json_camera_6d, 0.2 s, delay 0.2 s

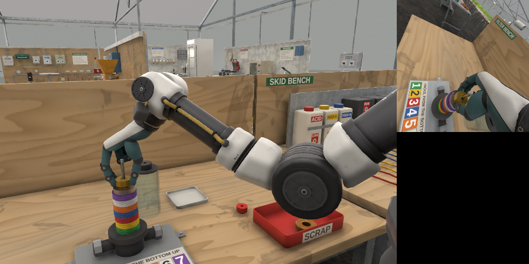R -167 106 609, 1 97 24, -98 -3 18, 25, tips 14 27 124, 25 66 125, 7 68 125, -9 40 58, -21 40 53. Base. Camera 413, -1 -97 -24
{"arm": {"position": [-0.167, 0.106, 0.609], "rotation": [-0.178, 0.234, -0.956, -0.984, -0.031, 0.176], "gripper": 0.025, "thumb": [0.014, 0.027, 0.124], "index": [0.025, 0.066, 0.125], "middle": [0.007, 0.068, 0.125], "ring": [-0.009, 0.040, 0.058], "little": [-0.021, 0.040, 0.053]}, "base": [0.000, 0.000, 0.000]}

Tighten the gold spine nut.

{"arm": {"position": [-0.169, 0.107, 0.608], "rotation": [-0.886, 0.122, -0.448, -0.464, -0.209, 0.861], "gripper": 0.007, "thumb": [0.021, 0.064, 0.108], "index": [0.021, 0.047, 0.118], "middle": [0.005, 0.047, 0.116], "ring": [-0.010, 0.041, 0.057], "little": [-0.021, 0.041, 0.052]}, "base": [0.000, 0.000, 0.001]}
